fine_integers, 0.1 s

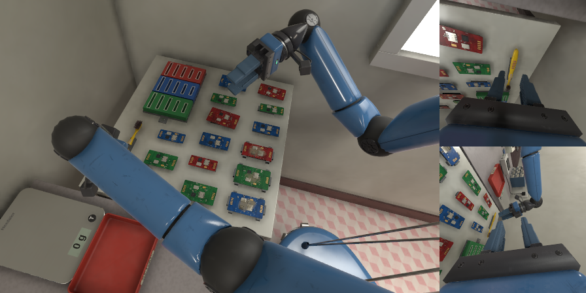R 556 -131 219, 28 93 -26, -4 28 96, 36. L 738 105 69, 26 -34 -90, 94 31 15, 34. Base. Camera 363 282 653, 25 -48 -84, -84 -54 6
55585,-13126,21944,2031,22998,17403,3629,73762,10513,6862,16196,21668,-1686,3385,0,0,0

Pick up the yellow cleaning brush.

55512,-13137,21655,2017,22995,17397,3629,73786,10511,6517,16191,21661,-1679,3385,-9,-30,0
